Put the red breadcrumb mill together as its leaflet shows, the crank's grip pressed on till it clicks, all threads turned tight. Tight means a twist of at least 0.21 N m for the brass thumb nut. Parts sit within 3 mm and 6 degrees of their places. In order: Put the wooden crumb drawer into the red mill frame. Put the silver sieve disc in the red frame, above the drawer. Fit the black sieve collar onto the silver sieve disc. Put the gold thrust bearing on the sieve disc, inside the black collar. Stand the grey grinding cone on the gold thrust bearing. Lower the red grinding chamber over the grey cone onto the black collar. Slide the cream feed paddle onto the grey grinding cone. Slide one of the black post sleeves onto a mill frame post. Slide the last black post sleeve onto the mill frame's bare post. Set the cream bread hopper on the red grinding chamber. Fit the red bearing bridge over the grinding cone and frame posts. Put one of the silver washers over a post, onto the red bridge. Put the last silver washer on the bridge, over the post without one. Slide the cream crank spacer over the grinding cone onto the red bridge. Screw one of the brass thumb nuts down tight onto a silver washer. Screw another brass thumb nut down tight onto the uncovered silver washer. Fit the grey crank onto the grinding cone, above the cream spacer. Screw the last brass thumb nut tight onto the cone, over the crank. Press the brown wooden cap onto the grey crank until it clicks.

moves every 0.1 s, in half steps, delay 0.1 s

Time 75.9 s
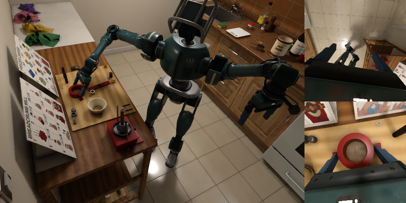C545 R396741501456585470444501583110e448674584 L611644375500600499405499469110e648622432

R500500500500500500460
R500500500500500498490
R500500500500500500490
R500500500500500500490
hold
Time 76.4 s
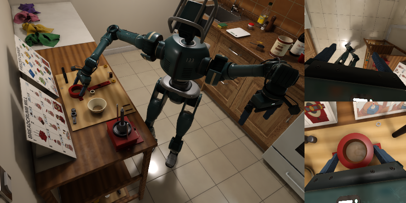C545 R396741501456585470444500583104e448674584 L611644375500600499405499469110e648622432

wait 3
R500486500
R500468498
R502438494498500500500
R510412488
R526396474
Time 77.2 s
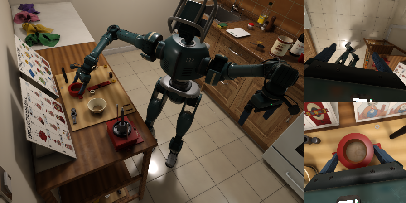C545 R396734500457585470444501583104e449674585 L611644375500600499405500469110e648622432

R540392458500502502500
R558406440
R572422426500502500500
R580436420500504500500
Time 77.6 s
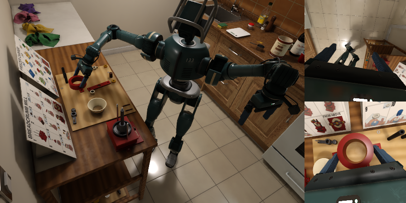C545 R405714493456585471445500584104e447672582 L611644375500600499405499469110e648622432

R584444416
R586448416498502502500
R586448416498502502500e468450402
R586446418500502500500e476438394
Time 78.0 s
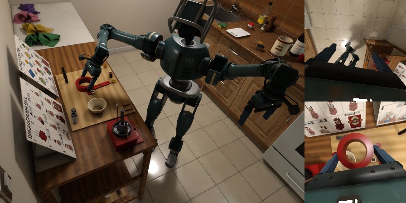C545 R422702476455585472447500585104e438665565 L611644375500600499405500469110e648622432

R584446418500502500500e485436388
R584448418500502500500e497438384
R584450418500502500500e509440382
R584448420500502500500e519444386
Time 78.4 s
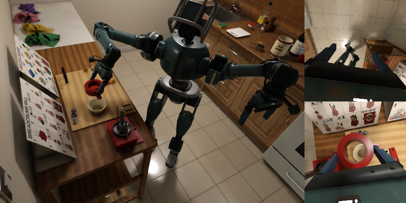C545 R441691458455585473449500586104e435651541 L611644375500600499405499469110e648622432

R584448420498502502500e531446388
R584448420498502502500e542450392
R584448418500502500500e552454396
R584454418500502500500e560460400
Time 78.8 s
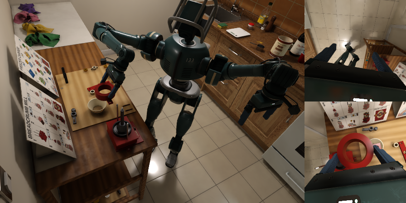C545 R459680441454585475451499587104e441640516 L611644375500600499405499469110e648622432

R582466422e566470406
R572496432498502500500e558488420
R558530446498502500500e544506436
R534556466e524518456
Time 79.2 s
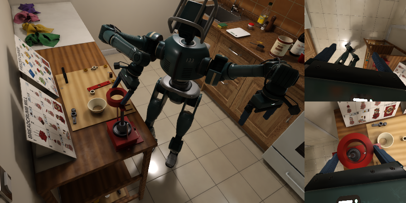C545 R476674425454586476452499588104e454634496 L611645374500600499405499469110e648622432

R516566484
R504556494500500500500
R502538500
R502516500
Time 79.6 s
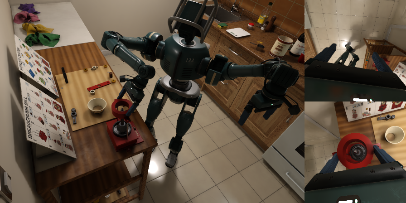C545 R481687419454585476453499588104e457638489 L611644375500600499405499469110e648622432

R500504502
hold
hold
hold
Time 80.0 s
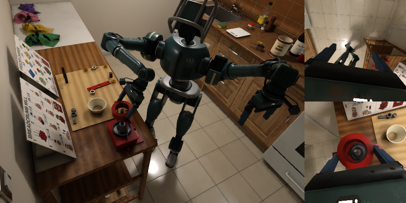C545 R481690419454586476453499588104e457639489 L611644375500600499405499469110e648622432

R500498502498500502500
R500502504
R500504502498498502500
R500506500
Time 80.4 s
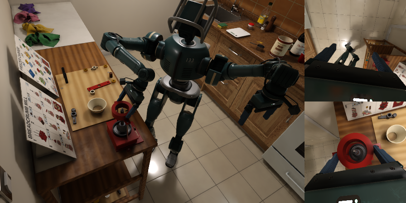C545 R481690420454585475453500588104e457640489 L611644375500600499405499469110e648622432

R500506500
R500506502
hold
hold
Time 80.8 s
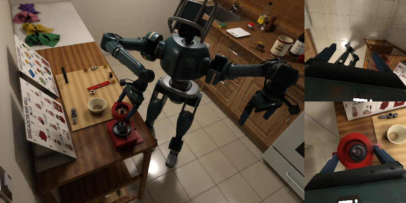C545 R481692420453585475452500588104e456640489 L611644374500600499405499469110e648622432

hold
R500512500
R500528500
R502544502
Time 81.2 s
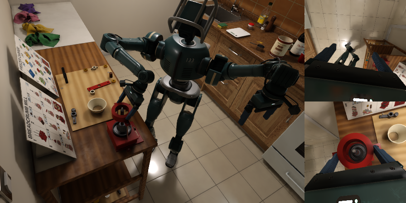C545 R481694420454585475452500588104e456641489 L611644375500600499405499469110e648622432

R502550502
R502572502502500498500
R498580500
R500558502
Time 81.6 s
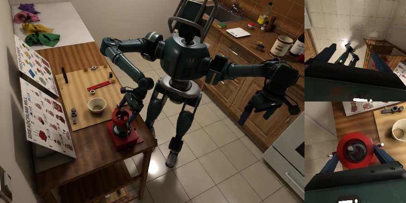C545 R481706420453585475453500588104e456646487 L611645374500600499405500469110e648622432

R500552502
R500548502e502518492
R500542500e502512494
R500528502
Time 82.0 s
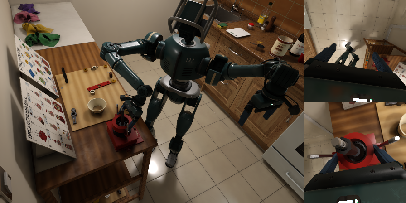C545 R481717419453585475452500588104e455652486 L611644374500600499405499469110e648622432

R500518502
R500506502
hold
hold
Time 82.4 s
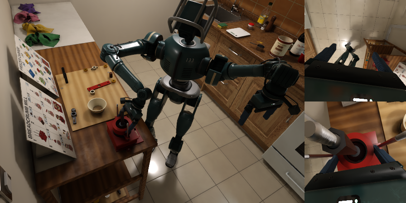C545 R481720419453585475452500588104e456654485 L611644374500600499405499469110e648622432

R500500502500502500510
R500500502500502500503
hold
hold
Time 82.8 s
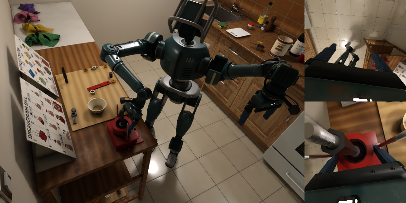C545 R481720420453585475453500588107e456654485 L611644375500600499405499469110e648622432

hold
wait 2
R512496506
R524488512
R536464518
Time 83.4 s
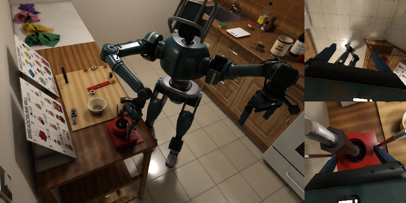C545 R482720420453585475453500588107e456654485 L611644375500600499405499469110e648622432

R538438520
R526408514
R510386504
R496378504500498500500
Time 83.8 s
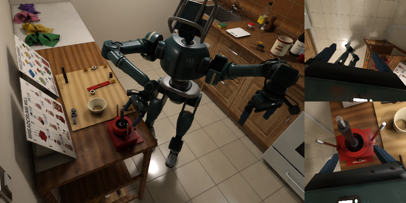C545 R488707424453585475453500588107e458647485 L611644375500600499405499469110e648622432

R484380512500496500500e494442538
R460406536500488500500
R436440558502478498500
R418482572502472498500
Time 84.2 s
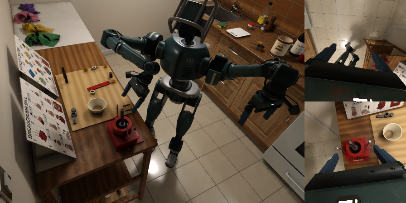C545 R485683428454584472449500586107e455636494 L611645374500600499405499469110e648622432

R412514578500470498500
R412532580502470500500
R414534580502470500500
R414534580502470500500e469560648
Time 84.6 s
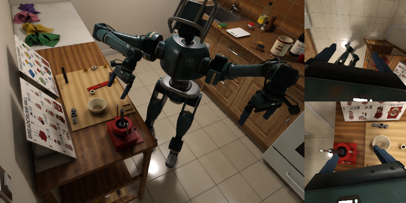C545 R467684444462585464431500573107e439643521 L611644375500600499405499469110e648622432

R414534582502470498492e487562654
R418536584502470498500
R420536586502470500500
R424536590502468500500
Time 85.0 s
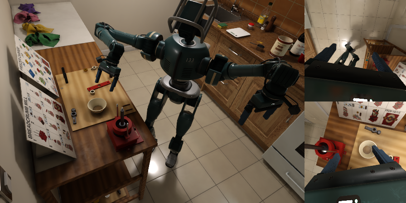C545 R448691461472586457417501555099e435657553 L611644375500600499405499469110e648622432

R428536594502468500500
R432538598502466500500
R438540600502466500492e564554592
R444538604502466500500e564552576
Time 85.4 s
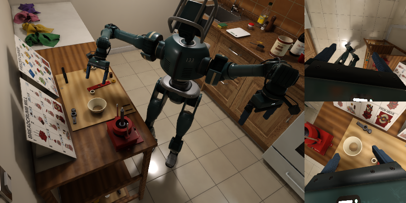C545 R433699481483586452406500533099e446670580 L611644375500600499405499469110e648622432

R450538606502466500500e562544562
R457540610502464500500e560534554
R463540610502464500500e552524542
R469540614504464500500e546526532
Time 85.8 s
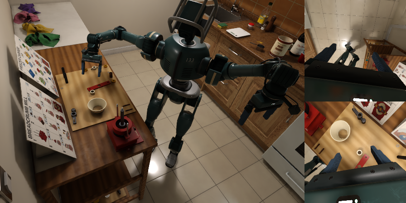C545 R422707504496586450400500509091e459680594 L611644375500600499405499469110e648622432

R473540616502464500491
R477540618502464500500
R483540618504464500500e526508516
R487540620504464502500e518508510
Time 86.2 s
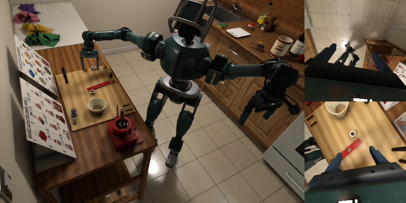C545 R415716528509587451402500482082e468684600 L611644375500600499405499469110e648622432

R487540620502464502494e514502508
R487538620502464500500e504494504
R489540618502466500500e494474504
R490548596504472502500e490474502
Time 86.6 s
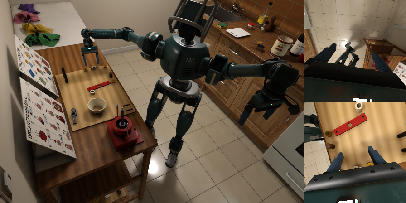C545 R412724554521587456410500457076e471685602 L611644375500600499405499469110e648622432

R492554570504480502492
R494550536502488502500
R496536512
R498520500
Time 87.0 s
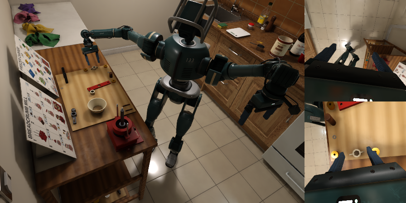C545 R410735570527588460417499444068e470682602 L611644375500600499405499469110e648622432

R500506500502500500500
hold
R500500500
hold
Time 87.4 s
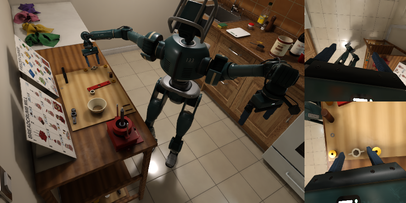C545 R410738570527588461418500443068e470682602 L611644375500600499405499469110e648622432

hold
R500508500
R500516498
R498522498
R498524500
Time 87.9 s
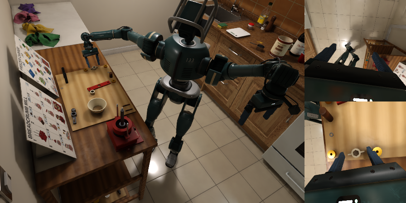C545 R410740570527588461417500444068e469683602 L611644375500600499405499469110e648622432

R500522500
R500516500
R500508500
hold
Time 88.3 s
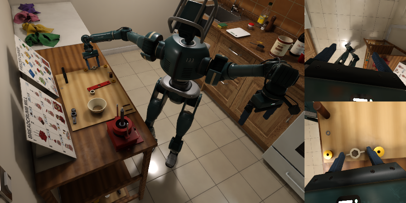C545 R410744570527588461417500444068e469684601 L611644375500600499405499469110e648622432

hold
R500500500500500500460
R500500500500500500460
R500500500500500500460
R500500500500500500460
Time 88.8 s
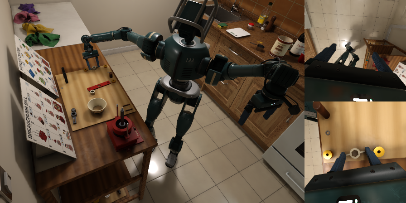C545 R410744570527588461417500444056e469684601 L611644375500600499405499469110e648622432

R500500500500500500490
R500500500500500500490
R500500500500500500490
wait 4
R500486500
R502468496e506498504
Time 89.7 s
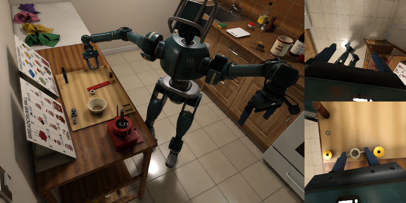C545 R410744570527588461417500444055e469684601 L611644375500600499405499469110e648622432

R506450472500508500500e512498508
R510440446500516500500
R518442414500524500500
R523450390500532500500e518502510
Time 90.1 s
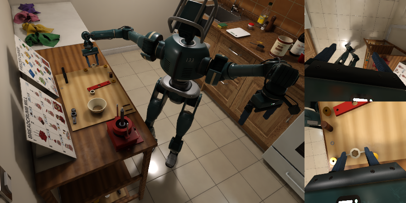C545 R412733562523588459413500450055e471683603 L611644375500600499405499469110e648622432

R525454380498536500500e508504504
R523454378498536500500e496500498
R523456378498534500500e484496492
R525454378498536500500e474490486
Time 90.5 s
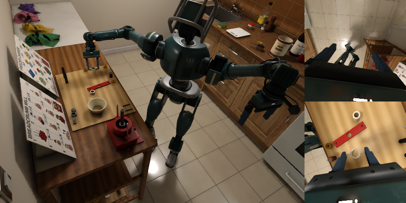C545 R417723536512589455403500474055e473682604 L611644375500600499405499469110e648622432

R527454380498536500500e466488480
R531454380498536500500e454484470
R533454382498536500500e446476464
R537456384498536500500e438474452
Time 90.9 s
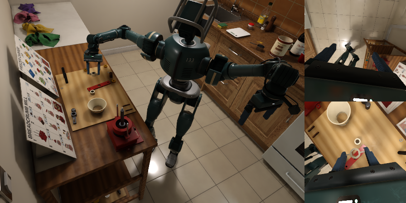C545 R424713511500588453400500500055e465680600 L611644375500600499405499469110e648622432

R543456386500536500500e430470438
R545454388500536500500e424464422
R549454390498536500500
R554456392498536500500
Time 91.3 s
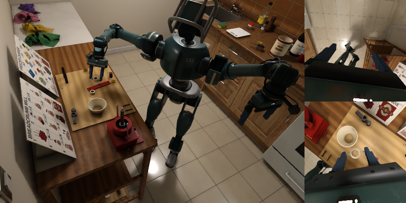C545 R434703487488588455403500526055e451673587 L611644375500600499405499469110e648622432

R556456392498536500500
R558456396500536500500
R562456398500534500500e461438352
R566456400498534500500
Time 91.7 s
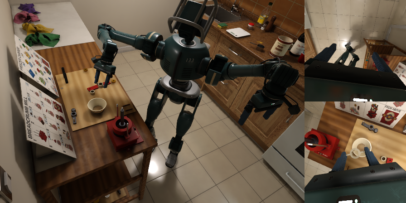C545 R446694464476588460414500550055e436662560 L611644375500600499405499469110e648622432

R568456402498534500500
R572458404500534500500
R572458404500534500500e539440350
R572458404500534500500e555442360
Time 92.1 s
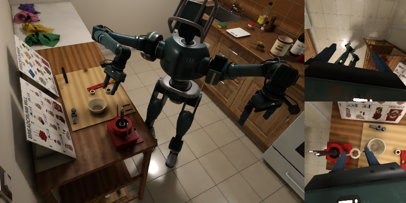C545 R461685443467588467429500570055e436649527 L611644375500600499405499469110e648622432

R572460404498534500500e569452370
R572470410498532500500
R556506428498524500500
R538540450498516500500
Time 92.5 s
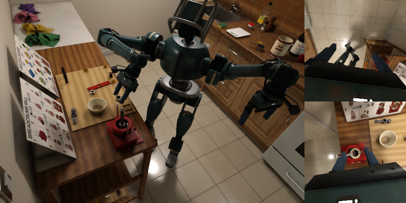C545 R476677424460589476448500586055e450639498 L611645374500600499405499469110e648623432

R518550474498508500500
R506538492
R502522500500500500500
hold
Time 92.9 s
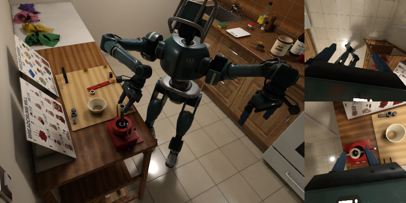C545 R480686419459588478453501588055e456642489 L611644375500600499405499469110e648622432

hold
hold
hold
R498504500
R498508500
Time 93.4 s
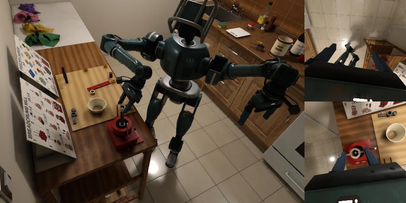C545 R480687419459588478453500589055e456642489 L611644375500600499405499469110e648622432

R498512500
R500510500
R500506500
hold
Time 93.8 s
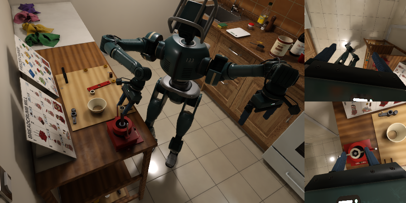C545 R479689419459588478454500589055e455643489 L611644375500600499405499469110e648622432

hold
R500514502
R500528502
R500542500
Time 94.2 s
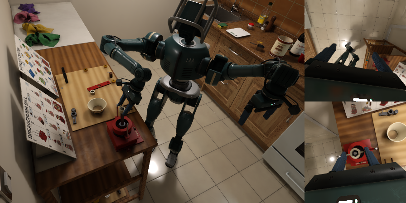C545 R480691419459588478453500588055e455644489 L611644375500600499405499469110e648622432

R500550500
R500554500
R500554500
R500556500
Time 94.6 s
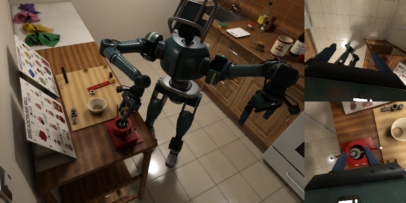C545 R480702419459588478454500589055e454649488 L611644375500600499405499469110e648622432

R500554500
R502546500
R502538502e500512496
R500528500
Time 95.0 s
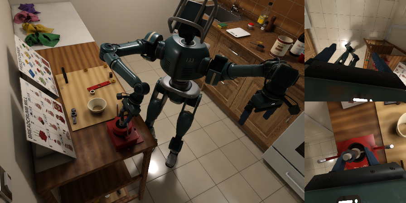C545 R480713419459588478454500589055e454654487 L611644375500600499405499469110e648622432

R500518500
R500510500
hold
hold
R500504500502498500511
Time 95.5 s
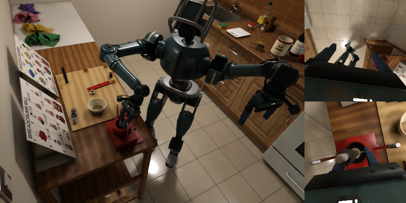C545 R480715419458588478454501589055e454655487 L611644375500600499405499469110e648622432

hold
R500502500500500498500
hold
hold
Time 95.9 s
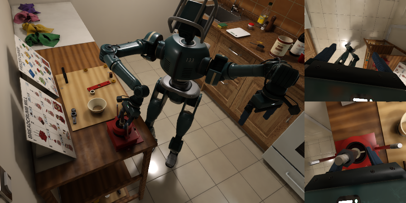C545 R480716419459589478453500588066e454656487 L611644375500600499405499469110e648622432

hold
R504486502
R510468504
R520440508500500502500
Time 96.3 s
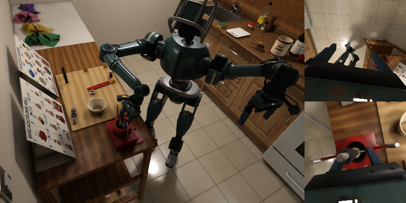C545 R480714419459589478453500588066e453655487 L611644375500600499405499469110e648622432

R524416512
R518392510
R504380508
R478384522502504500500
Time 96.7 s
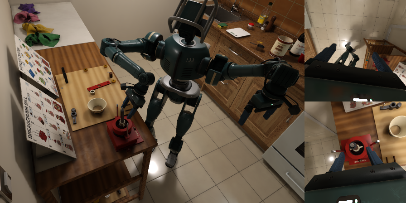C545 R484694421459588478453500588066e455647488 L611644375500600499405499469110e648622432

R454400540500510500500e486440554
R428444564500514500500e468452576
R412488580500518502500e450486588
R402520586500520502500e442516592
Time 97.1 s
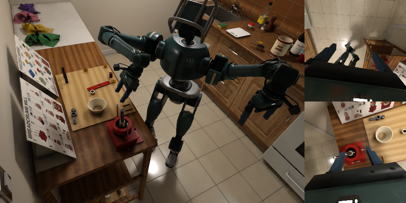C545 R473678432457588481460500592066e452636498 L611644375500600499405499469110e648622432

R402532586500520502500
R404534588500520502500
R406534588500520502494
R406534586500518502500
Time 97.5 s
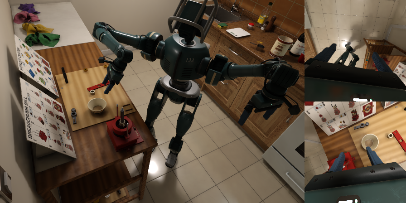C545 R452684450453587487474500596066e440641519 L611644375500600499405499469110e648622432

R406534586500518502500
R404534586502520502500
R404534588502520502500e496540596
R406534588500518502500
